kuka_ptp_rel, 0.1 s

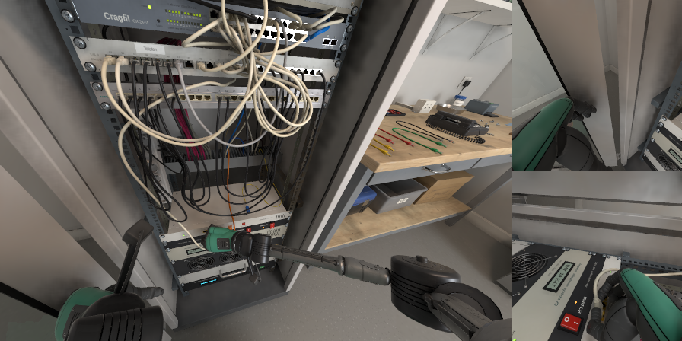R joints 52 40 -72 95 9 -13 -23, 586 -32 609, 82 6 -57, -4 100 5, 0, tips 18 36 106, 18 57 109, 6 45 62, -10 43 56, -22 42 51. L joints 7 1 -38 143 126 115 -89, 394 145 768, 41 -12 -90, -22 -98 3, 96, tips 15 12 123, 21 -106 124, 4 -106 125, -13 -107 122, -28 -104 102. Torso joints 124. Camera 219 -28 1169, 75 -28 -60, -28 -96 9

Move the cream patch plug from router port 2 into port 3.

R: PTP_REL {A1 -0.07, A2 -0.28, A3 0.03, A4 -0.30, A5 -0.10, A6 0.04, A7 -0.03}
